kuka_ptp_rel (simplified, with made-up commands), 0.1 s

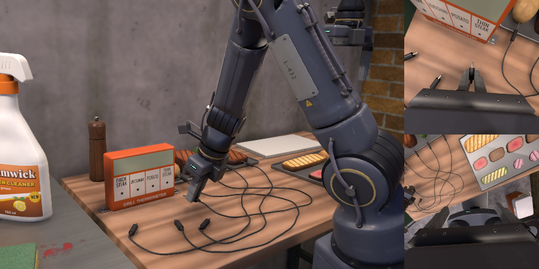R joints -48 25 -3 76 -13 93 45, 377 17 327, 0 0 -100, 0 -100 0, 110. L joints 33 16 10 125 -76 24 76, 397 394 39, 31 23 -92, 60 -80 0, 12. Torso joints 536. Camera -410 639 412, 92 -30 -25, -30 -95 2

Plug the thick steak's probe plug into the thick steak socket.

L: PTP_REL {A1 5.93, A2 -0.25, A3 2.39, A4 -2.28, A5 8.13, A6 -1.29, A7 -14.03}
L: GRIP(0.3)
